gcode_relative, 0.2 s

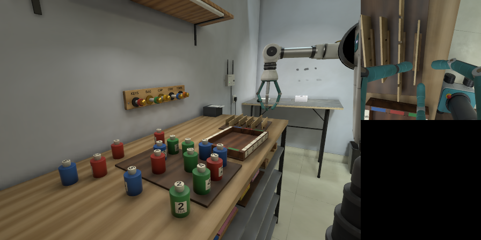R 389 -436 119, 0 0 -100, -95 32 0, 39, tips 0 -23 200, 23 14 200, -23 14 200. Base. Camera 104 604 303, 65 -72 -23, -75 -66 -5

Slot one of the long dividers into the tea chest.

G91 G1 X10.2 Y-1.3 Z-5.3 A0.1 B0.1 C7.6 S23.4
M100 (thumb) 0.0 1.0 0.0
M100 (index) -3.6 -2.0 0.0
M100 (middle) 3.1 -2.0 0.0
